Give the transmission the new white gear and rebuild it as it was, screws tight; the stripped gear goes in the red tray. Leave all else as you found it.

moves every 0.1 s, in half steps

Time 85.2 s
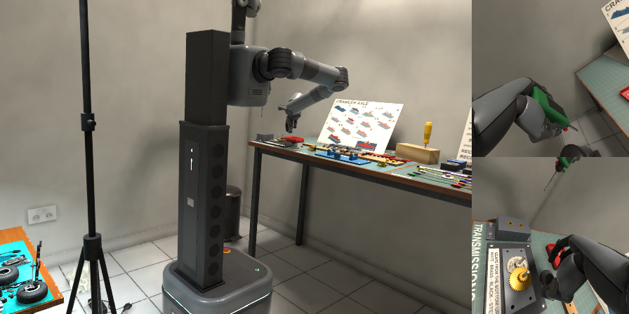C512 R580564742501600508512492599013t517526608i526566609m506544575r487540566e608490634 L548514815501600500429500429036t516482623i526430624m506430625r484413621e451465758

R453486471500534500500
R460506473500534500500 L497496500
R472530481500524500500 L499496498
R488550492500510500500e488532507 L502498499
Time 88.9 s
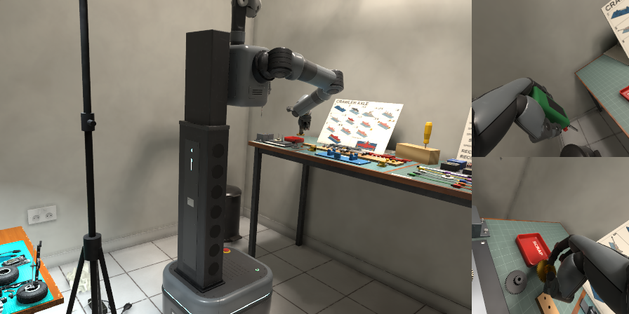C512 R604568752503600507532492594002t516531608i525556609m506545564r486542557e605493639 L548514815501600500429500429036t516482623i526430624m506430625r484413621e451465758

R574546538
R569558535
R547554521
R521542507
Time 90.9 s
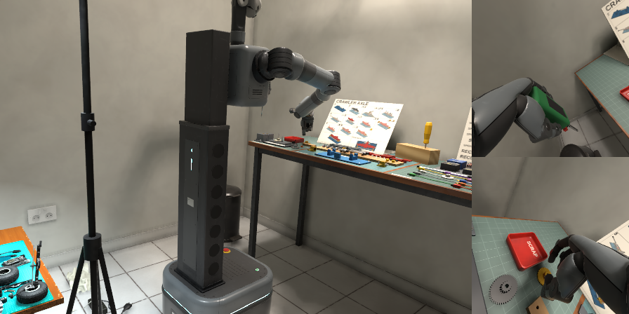C512 R604568754503600508533491594012t517526608i526566609m506544575r487540567e603494642 L548514815501600500429500429036t516482623i526430624m506430625r484413621e451465758

R408468468
R407474470e508494488
R407480470e505494493
R405486468e500502500
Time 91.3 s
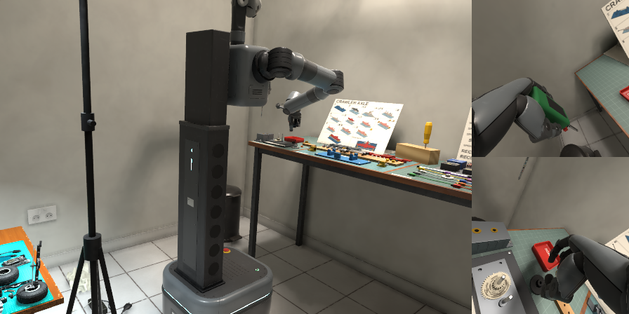C512 R587563749503600508533491594012t517526608i526566609m506544575r487540567e605493638 L548514815501600500429500429036t516482623i526430624m506430625r484413621e451465758

R407498467e495512504
R409510470e491520507
R437528479
R473538491
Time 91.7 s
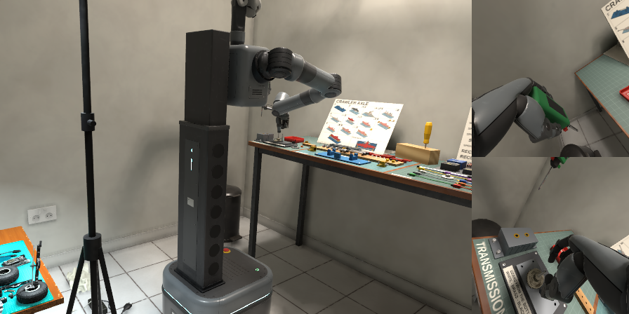C512 R568567743503600508533492594012t517526608i526566609m506544575r487540567e603497639 L548514815501600500429500429036t516482623i526430624m506430625r484413621e451465758

R498546497
R502546499
R502540499
R500528500
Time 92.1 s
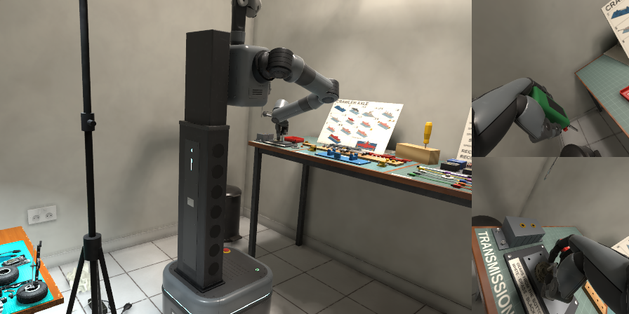C512 R569576743503600507533492594012t517526608i526566609m506544575r487540567e601503639 L548514815501600500429500429036t516482623i526430624m506430625r484413621e451465758

R499518498
hold
hold
hold
R500502500t500503501i500496500
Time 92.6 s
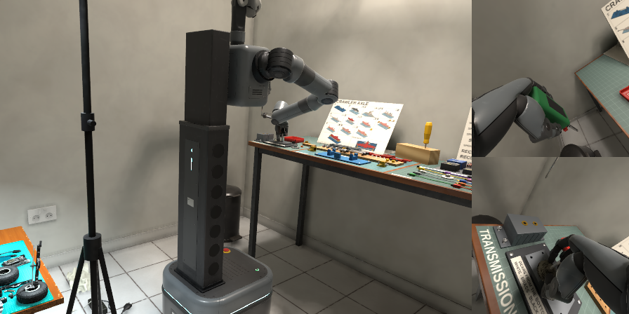C512 R569577743503600507532492594012t517526607i526566609m506544575r487540567e601504639 L548514815501600500429500429036t516482623i526430624m506430625r484413621e451465758

Rt500504501i500495500
R502504499t500504500i500494499
Ri499494499
Rt500502500i500495500
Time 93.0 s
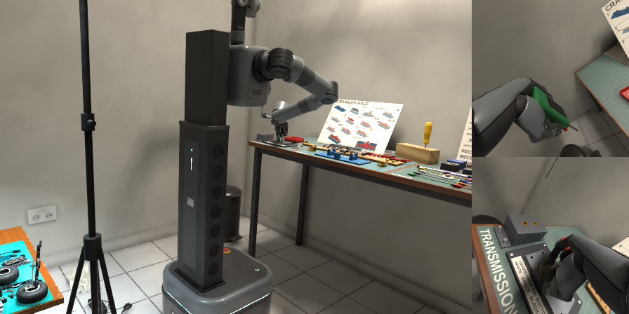C512 R568577743503600507532492594004t517531607i525558609m506544575r487540567e601505639 L548514815501600500429500429036t516482623i526430624m506430625r484413621e451465758

Rt500497501i500499500
R503502498t500499500i500499499m500500499r500500499
Rt501502499i500497497m500500497r500500497e501494502
Rt501505498i500496497
R502500499t500504499m500500497r500500497
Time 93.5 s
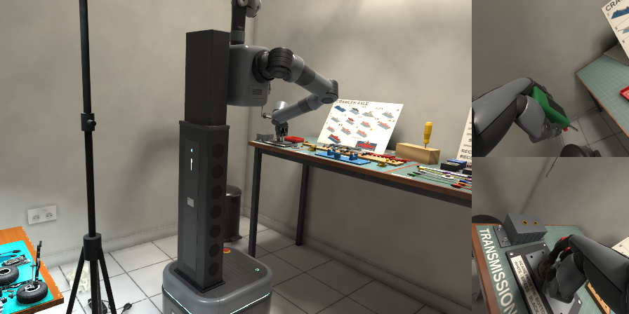C512 R569577743503600507532492594003t518531606i525558608m506544572r487540564e601504640 L548514815501600500429500429036t516482623i526430624m506430625r484413621e451465758

R502494499t500505499i500494498m500500497r500500497
R502482499m500500497r500500497
R502468499m500500497r500500497
R502456499m500500497r500500497
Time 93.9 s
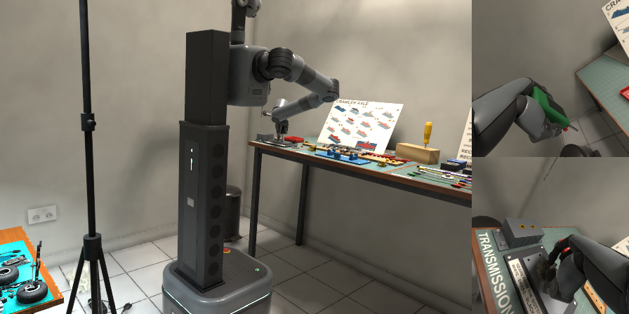C512 R569573743503600507533492594003t517531607i525557609m506544568r487540560e602502639 L548514815501600500429500429036t516482623i526430624m506430625r484413621e451465758

R502448499m500500497
R502442499m500500497r500501498e513464500
R508446507500498500500t501503500i500497499m500500497e509462505
R532460533500490500500t501502500i500498499m500501499r500502499e503466513 L502496499
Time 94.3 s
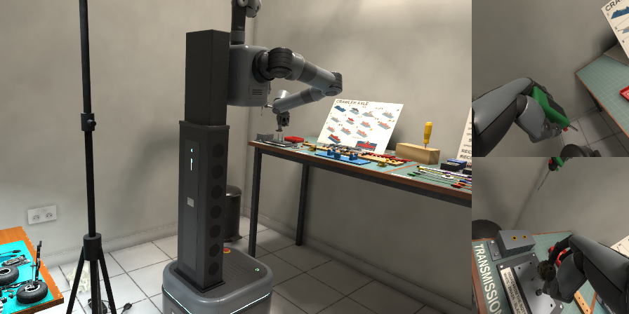C512 R570562744503600508531492595003t517531607i525557609m506544564r487541558e604495639 L548514815501600500429500429036t516482623i526430624m506430625r484413621e451465758

R556476557498484501500m500500501r500501501e496470521
R569496570500482500500i500497499m500500502e486478534 L500498500
R570514575500482500500t501504498i500496498 L498498501
R569526573500482500500m500501500 L497498500
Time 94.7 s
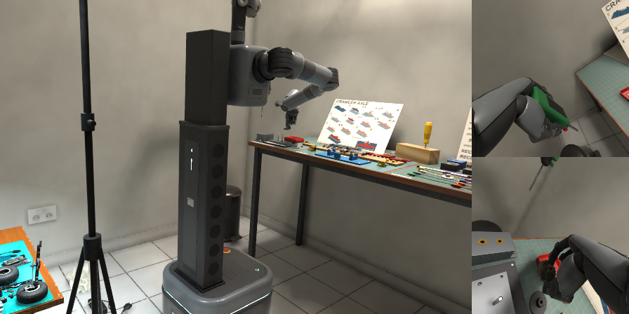C512 R585562759502600507519493598003t517531607i525557609m506544566r487542559e601490646 L548514815501600500429500429036t516482623i526430624m506430625r484413621e451465758

R566534570501484502500t501505498i500495498m500501498r500500499
R561546564503484500500r500501498
R551550554502484499500t501506498i500495497
R529534530m500500499
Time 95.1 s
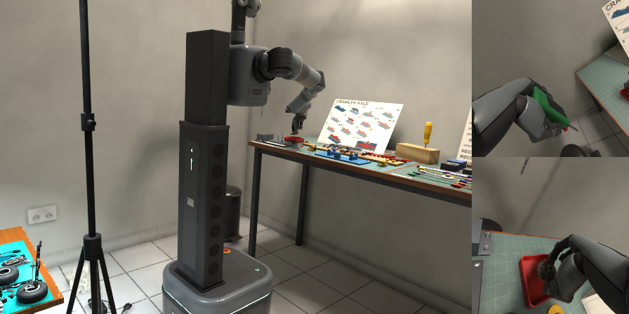C512 R596570771500600507508493599003t517531607i525557609m506545564r486543557e590494658 L548514815501600500429500429036t516482623i526430624m506430625r484413621e451465758

R509516508t501507498i500494497
R503506498502500499500 L502494496
hold
R500500497
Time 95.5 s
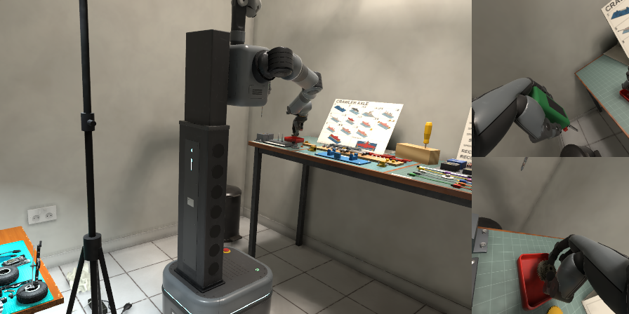C512 R598572772501600508507492599003t517532607i525557609m506545564r486543557e587495660 L548514815501600500429500429036t516482623i526430624m506430625r484413621e451465758

hold
hold
R492506496 L499498498
R484512493
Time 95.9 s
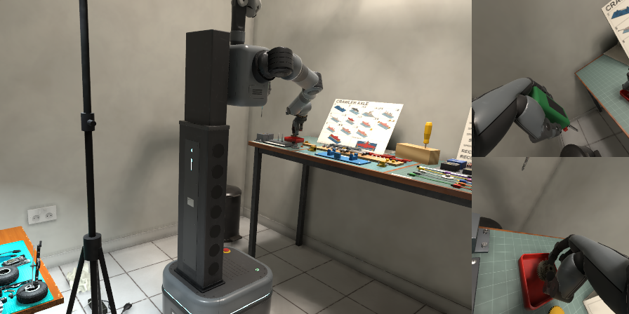C512 R597573772501600508507492599003t517532607i525557609m506545564r486543557e587495660 L548514815501600500429500429036t516482623i526430624m506430625r484413621e451465758

R487520493
R496526498
R500530500
R499528498
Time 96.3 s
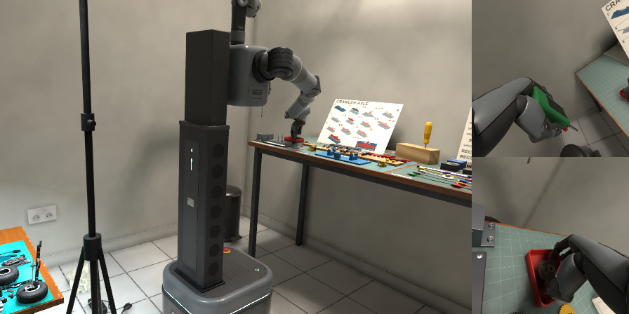C512 R596579771501600508507492599003t517532607i525557609m506545564r486543557e586499660 L548514815501600500429500429036t516482623i526430624m506430625r484413621e451465758

R499516498
hold
hold
hold
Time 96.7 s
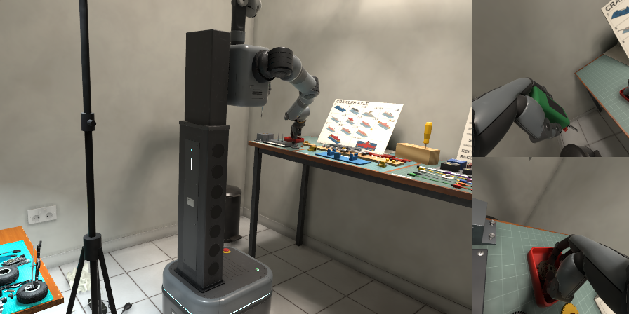C512 R596580771501600508507492599003t517532607i525557609m506545564r486543557e584500661 L548514815501600500429500429036t516482623i526430624m506430625r484413621e451465758

Rt501505498i500495498
Rt500502499i500498499
R500498500t500499500i500501500
Rt500498500
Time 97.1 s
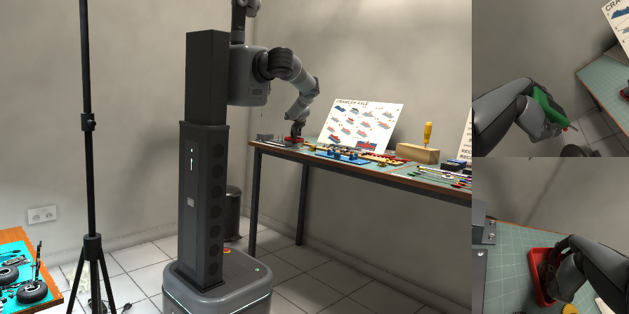C512 R596580771501600508507492599005t517531607i525558609m506545564r486543557e584500661 L548514815501600500429500429036t516482623i526430624m506430625r484413621e451465758

Rt500498500i500502500
R499494498t500498500i500502500
R499486498t500496500i500504500e510484500
R502478499t500498500i500505500m500499503r500499503
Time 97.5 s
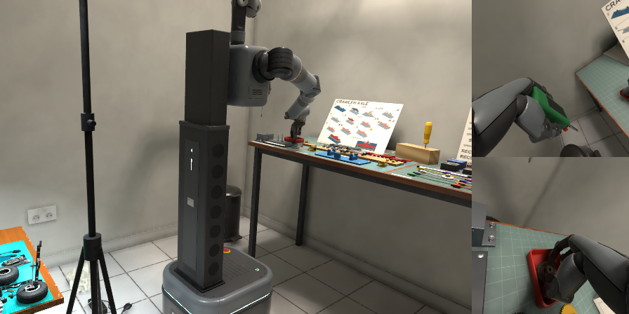C512 R595578772501600508507492599010t517527607i525561609m506545564r486543557e585499660 L548514815501600500429500429036t516482623i526430624m506430625r484413621e451465758

R502468499t500501500m500500506r500499505
R504462492500504500500t501502500m500500506r500499505
R521464465500516500500m500500506r500499505
R541474436500532500500m500499505r500499504
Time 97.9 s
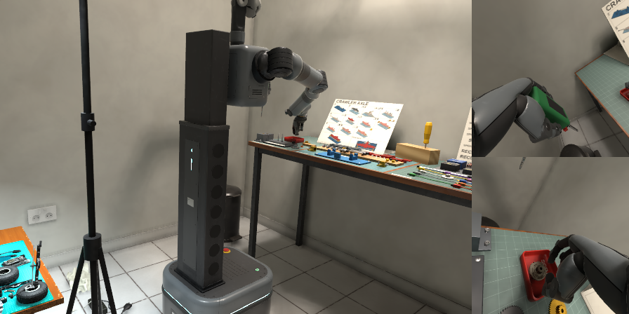C512 R598571767502600508515492599009t517528607i526564609m506544572r487541564e592494656 L548514815501600500429500429036t516482623i526430624m506430625r484413621e451465758

R555482418501536502500m500499504r500499504
R557488411501534502500e561494416
R559490407500530500500
R559492407498528501500
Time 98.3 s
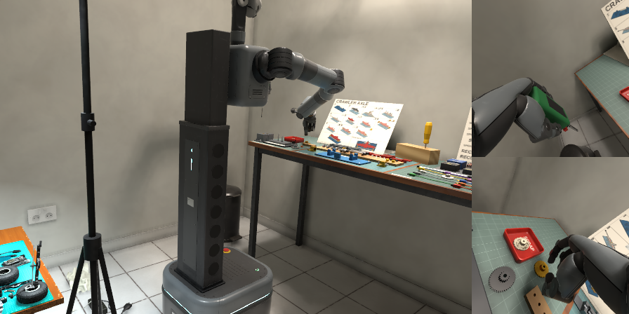C512 R611568748504600508539491592009t517528607i526564609m506543574r487540567e605493638 L548514815501600500429500429036t516482623i526430624m506430625r484413621e451465758

R560496408498528501500
R560496408498526501500e528492423 L497496500
R560496408498524501500e524484424
R560496408500524500500e519486421 L499496498
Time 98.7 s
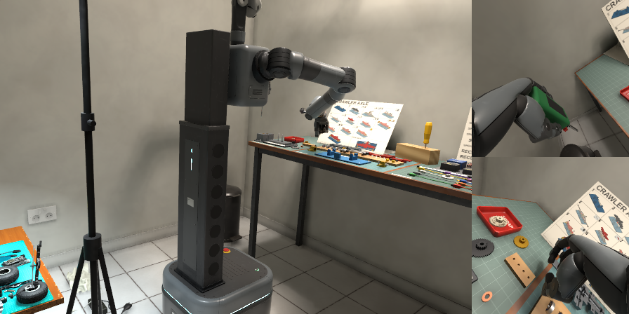C512 R622567731504600507554492584009t517528607i526564609m506543574r487540567e612491621 L548514815501600500429500429036t516482623i526430624m506430625r484413621e451465758

R560498408500524500500e513490420
R562498407498524501500e508488424 L502496499
R562498407498524501500e505484429
R562498407500522500500e502482432
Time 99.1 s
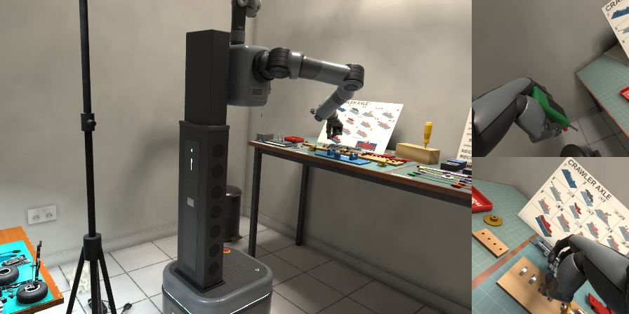C512 R636567708505600506569492571009t517528607i526564609m506543574r487540567e614489604 L548514815501600500429500429036t516482623i526430624m506430625r484413621e451465758

R559498407499522498500 L499498498
R560496408500522500500
R560498408498524501500
R560500408498524501500
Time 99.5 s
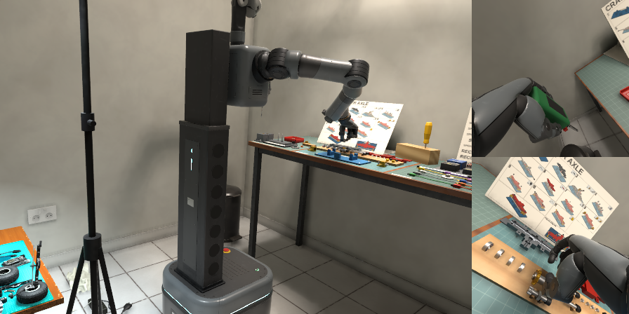C512 R649566688506600505581492559009t517528607i526564609m506543574r487540567e612485590 L548514815501600500429500429036t516482623i526430624m506430625r484413621e451465758

R560498408500522500500e488480446
R559500407500522500500e487476452
R560500408500522500500e486476457
R560500408500522500500
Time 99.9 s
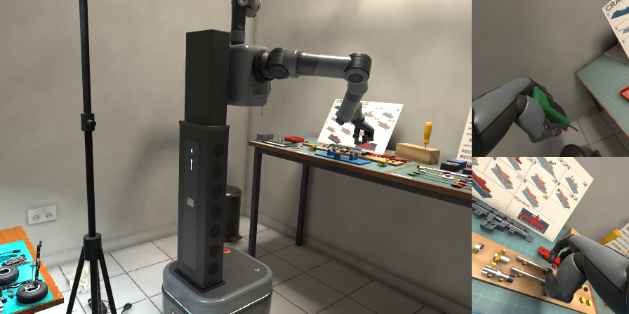C512 R662566668507600504589492545009t517528607i526564609m506543574r487540567e609481579 L548514815501600500429500429036t516482623i526430624m506430625r484413621e451465758

R560500408500524500500
R562500407499524498500
R562500407499522498500
R560500408500522500500
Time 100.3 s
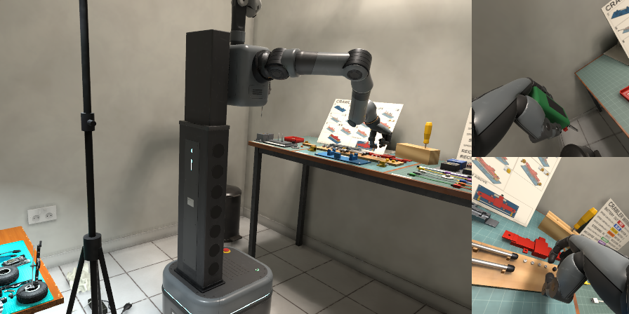C512 R674566648508600503595492529009t517528607i526564609m506543574r487540567e606478572 L548514815501600500429500429036t516482623i526430624m506430625r484413621e451465758

R560500408500524500500
R560500408500524500500e492488486
R560502408500524500500e494492489
R560502408500524500500e496494495
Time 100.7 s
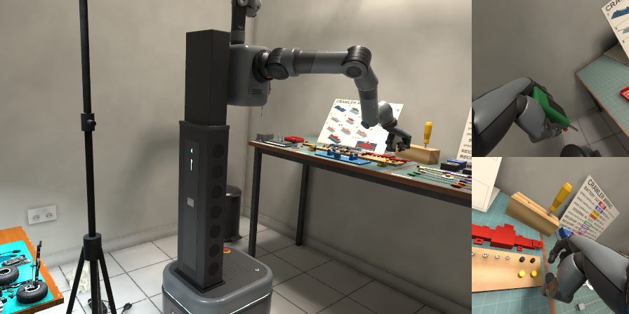C512 R687567629508600502599492512009t517528607i526564609m506543574r487540567e604476568 L548514815501600500429500429036t516482623i526430624m506430625r484413621e451464758

R559502407500524500500
R560500408499524498500
R560504408497526500500
R560506408500528500500
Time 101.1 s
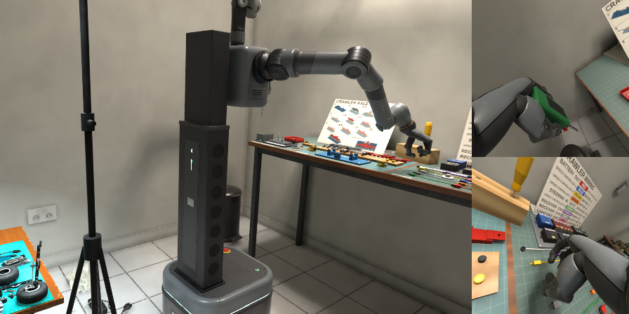C512 R700567609508600500599492493009t517528607i526564609m506543574r487540567e604477568 L548514815501600500429500429036t516482623i526430624m506430625r484413621e451465758

R560506408500528500500
R562508407499528498500
R561512410499534498500
R560518411500542500500
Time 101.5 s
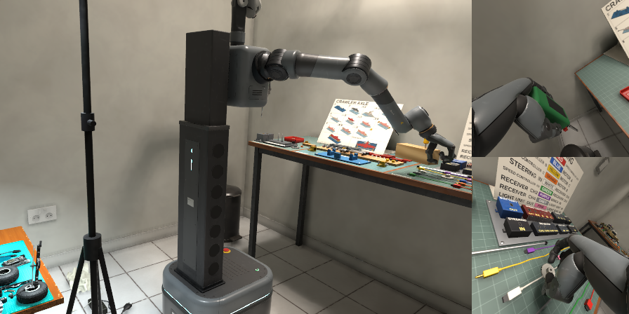C512 R713569589508600499595492470009t517528607i526564609m506543574r487540567e606482572 L548514815501600500429500429036t516482623i526430624m506430625r484413621e451465758

R541518436500534500500
R517512476e510518528
R502504496
hold
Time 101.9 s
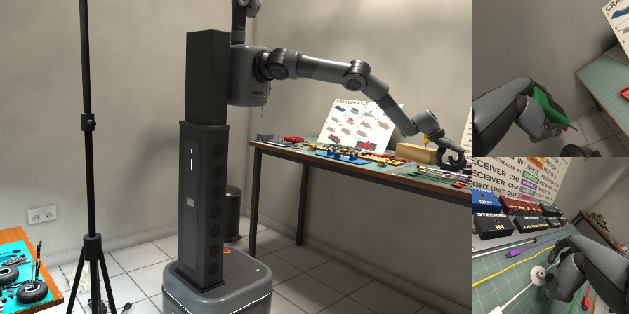C512 R716571583507600498591492460009t517528607i526564609m506543574r487540567e609487579 L548514815500600500429500429036t516482623i526430624m506430625r484413621e451465758

hold
hold
hold
hold
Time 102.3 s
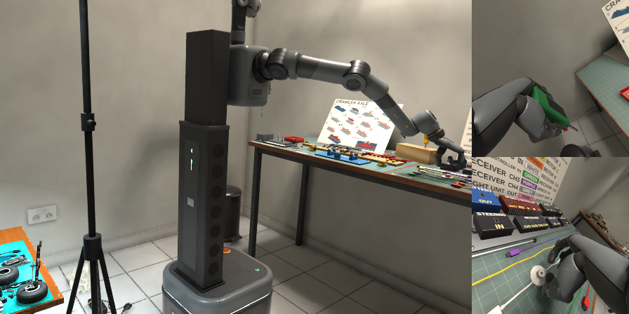C512 R716572583508600498591492460009t517528607i526564609m506543574r487540567e609487579 L548514815500600500429500429036t516482623i526430624m506430625r484413621e451465758

R502510499t500498500i500502499
R502520499497500500500
R503532500
R504536499
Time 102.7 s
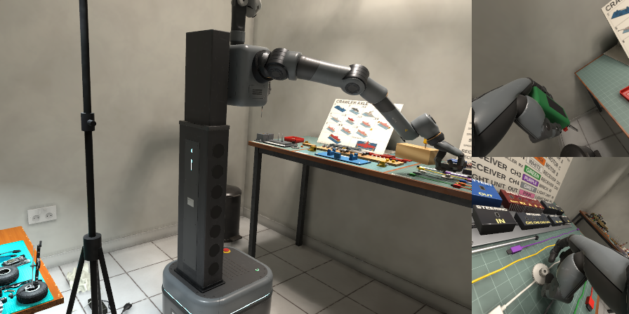C512 R717575583508600496591492460011t517527607i526566608m506543574r487540567e609491581 L548514815501600500429500429036t516482623i526430624m506430625r484413621e451465758

R502534499
R499524498
R499512498
R500502500
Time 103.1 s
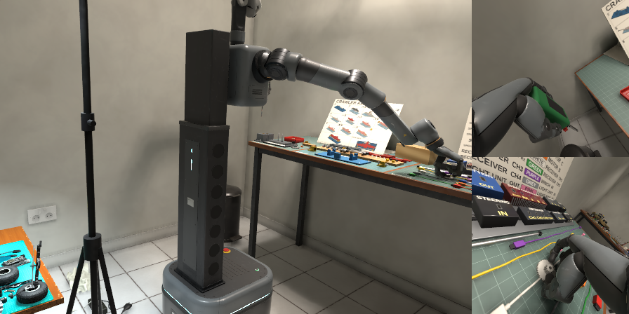C512 R717580583508600496591491460011t517527607i526566608m506543574r487540567e609496584 L548514815501600500429500429036t516482623i526430624m506430625r484413621e451465758

Rt500500501
hold
Rt500502501i500498501
R500504500t500504501i500496501
Ri500495500
Rt500503500i500495499
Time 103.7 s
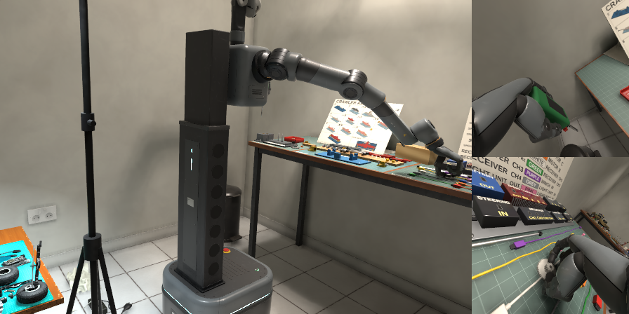C512 R717580583508600496591491460006t517530607i525563609m506543574r487540567e609496584 L548514815501600500429500429036t516482623i526430624m506430625r484413621e451465758

Ri500495500
Ri500499500
Rt500501501i500501500
Rt500498500i500498499
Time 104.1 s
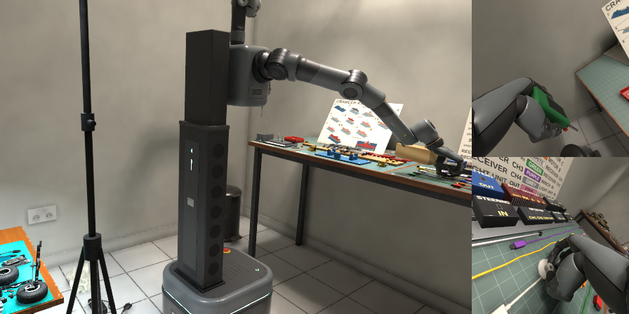C512 R717580583508600496591491460003t517532607i525560609m506543574r487540567e609496584 L548514815501600500429500429036t516482623i526430624m506430625r484413621e451465758

Rt500500499i499495498m500500498r500500498
Rt500503498i499493497m500500497r500500497
Rt501504499m500500497r500500497
R500500500t501505499i500495498m500500497r500500497
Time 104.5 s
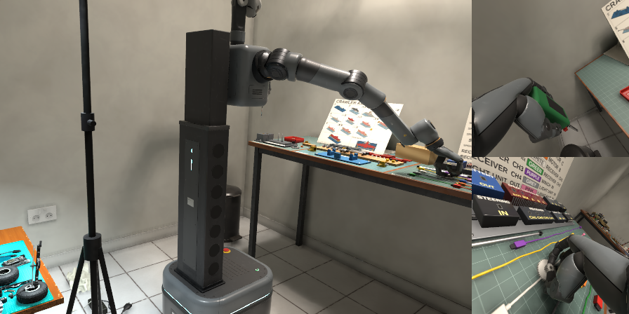C512 R717581583508600496591492460002t517532606i525557608m506544572r487541564e609496584 L548514815501600500429500429036t516482623i526430624m506430625r484413621e451465758

R500496500m500500497r500500497
R502486499m500500497r500500497
R498476504499498498500t501502500i500498500m500500497r500500497
R473466527500486500500m500500497r500501498
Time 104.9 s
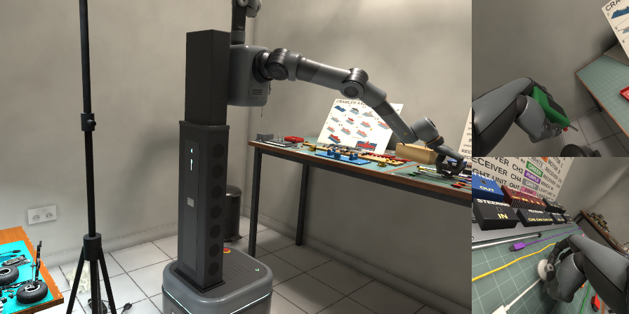C512 R717578583508600496591491460002t517532607i525557609m506544568r487541560e609493582 L548514815500600500429500429036t516482623i526430624m506430625r484413621e451465758

R446462554500470500500m500501498
R428466567502468499500m500501500
R423476574501472502500t501503499i500497498
R424482578501474502500t501504499i500496498m500500499r500501499e481456467
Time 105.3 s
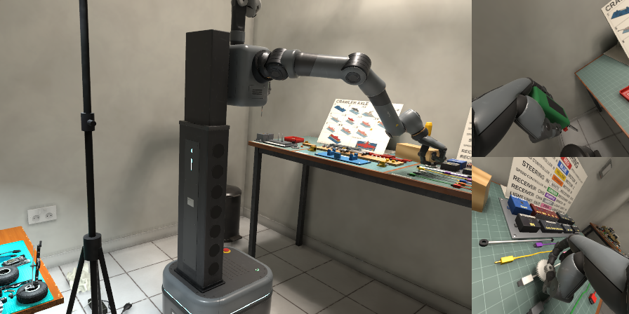C512 R704572597509600497597491479003t517532607i525558609m506545567r487541559e604481569 L548514815501600500429500429036t516482623i526430624m506430625r484413621e451465758

R426486580501474502500t501504498m500500498 L500498500
R424488578501476502500t501505498i500495497r500501498
R423488577501478502500m500500498
R423488574501478502500t501505498 L500496497
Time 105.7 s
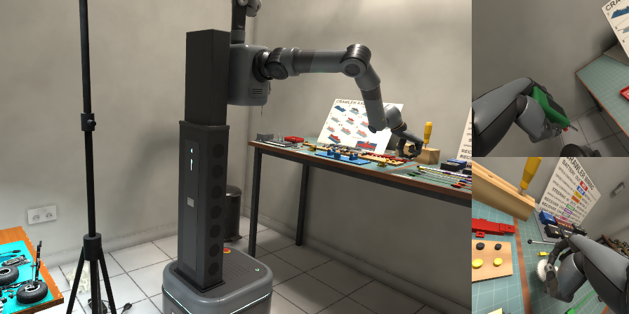C512 R688569614509600499600491497002t517532607i525557609m506545564r486543557e601475564 L548514815500600500429500429036t516482623i526430624m506430625r484413621e451464758

R425490576501478502500t501506498i500494498
R426490577501480502500
R426490577501480502500
R426490577500480503500i500495497e505494509
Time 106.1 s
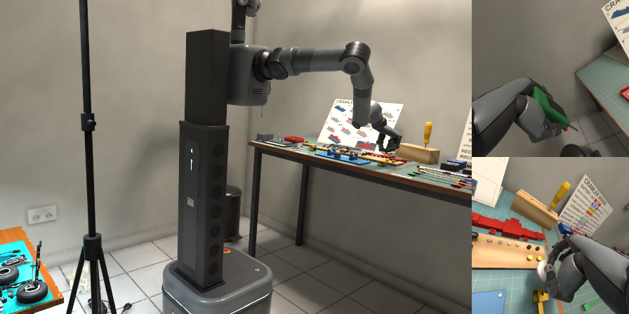C512 R673567631509600501599491512002t517532607i525557609m506545564r486543557e600473563 L548514815500600500429500429036t516482623i526430624m506430625r484413621e451464758

R425492576498480501500t501503499i500497498
R426490577500480500500i500498499m500500502r500500501
R426492577501480502500r500499502
R426492577501480502500i500497499m500500503
